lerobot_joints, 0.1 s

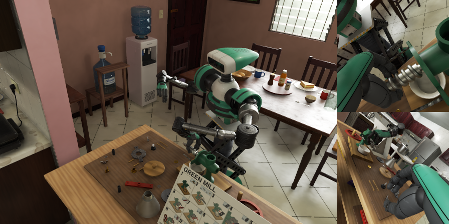R joints -9 47 35 126 115 -81 -50, 355 -254 200, 17 46 -87, 29 82 49, 23, tips 15 28 124, 23 65 126, 6 66 125, -10 40 66, -22 39 59. L joints 96 54 -89 98 119 -110 -118, 394 237 146, 2 4 -100, 98 21 3, 29, tips 15 -25 124, 24 -69 125, 5 -69 125, -10 -43 56, -22 -42 51. Torso joints 249. Base. Camera 976 1117 1026, -37 -77 -52, -91 41 4
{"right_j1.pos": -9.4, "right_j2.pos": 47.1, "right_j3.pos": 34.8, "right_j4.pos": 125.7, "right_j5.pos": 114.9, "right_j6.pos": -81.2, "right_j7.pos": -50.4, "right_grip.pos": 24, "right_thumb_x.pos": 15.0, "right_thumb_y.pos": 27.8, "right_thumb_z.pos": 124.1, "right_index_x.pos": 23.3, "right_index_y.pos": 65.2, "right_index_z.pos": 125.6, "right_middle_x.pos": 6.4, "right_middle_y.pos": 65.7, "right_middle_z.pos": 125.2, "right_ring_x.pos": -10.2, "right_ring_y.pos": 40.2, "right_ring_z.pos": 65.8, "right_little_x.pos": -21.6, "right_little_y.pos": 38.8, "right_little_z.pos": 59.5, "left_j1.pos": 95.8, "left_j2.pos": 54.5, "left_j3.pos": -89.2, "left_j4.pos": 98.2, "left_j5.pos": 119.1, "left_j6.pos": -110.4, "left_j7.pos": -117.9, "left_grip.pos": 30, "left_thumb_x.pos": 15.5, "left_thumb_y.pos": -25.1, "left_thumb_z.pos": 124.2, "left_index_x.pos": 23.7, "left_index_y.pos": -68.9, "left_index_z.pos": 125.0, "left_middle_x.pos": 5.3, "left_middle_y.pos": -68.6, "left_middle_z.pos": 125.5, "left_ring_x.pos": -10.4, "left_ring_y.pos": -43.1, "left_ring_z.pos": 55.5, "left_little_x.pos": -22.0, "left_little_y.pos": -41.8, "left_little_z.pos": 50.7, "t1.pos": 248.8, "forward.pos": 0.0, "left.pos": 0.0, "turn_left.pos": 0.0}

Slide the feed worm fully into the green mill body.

{"right_j1.pos": -9.4, "right_j2.pos": 47.0, "right_j3.pos": 34.8, "right_j4.pos": 125.7, "right_j5.pos": 114.9, "right_j6.pos": -81.2, "right_j7.pos": -50.4, "right_grip.pos": 23, "right_thumb_x.pos": 14.9, "right_thumb_y.pos": 27.2, "right_thumb_z.pos": 123.9, "right_index_x.pos": 23.3, "right_index_y.pos": 65.3, "right_index_z.pos": 125.6, "right_middle_x.pos": 6.1, "right_middle_y.pos": 65.5, "right_middle_z.pos": 125.1, "right_ring_x.pos": -10.2, "right_ring_y.pos": 40.7, "right_ring_z.pos": 65.7, "right_little_x.pos": -21.3, "right_little_y.pos": 38.8, "right_little_z.pos": 59.6, "left_j1.pos": 95.8, "left_j2.pos": 54.9, "left_j3.pos": -89.2, "left_j4.pos": 98.3, "left_j5.pos": 118.9, "left_j6.pos": -110.7, "left_j7.pos": -118.1, "left_grip.pos": 14, "left_thumb_x.pos": 17.7, "left_thumb_y.pos": -52.1, "left_thumb_z.pos": 115.1, "left_index_x.pos": 22.5, "left_index_y.pos": -56.2, "left_index_z.pos": 121.4, "left_middle_x.pos": 5.0, "left_middle_y.pos": -53.8, "left_middle_z.pos": 120.0, "left_ring_x.pos": -10.7, "left_ring_y.pos": -43.4, "left_ring_z.pos": 55.3, "left_little_x.pos": -21.4, "left_little_y.pos": -41.4, "left_little_z.pos": 51.6, "t1.pos": 248.9, "forward.pos": 0.1, "left.pos": -0.1, "turn_left.pos": 0.0}
